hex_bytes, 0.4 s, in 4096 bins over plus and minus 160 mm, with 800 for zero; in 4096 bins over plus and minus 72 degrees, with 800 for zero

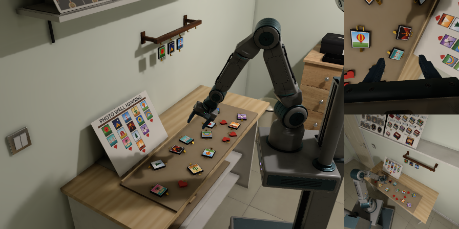R 112 858 1377, -39 88 26, -90 -42 7, 71. Base. Camera 1061, -1 50 86, 100 1 0

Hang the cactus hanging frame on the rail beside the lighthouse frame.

D1765EA489BB98452E5B3800800800
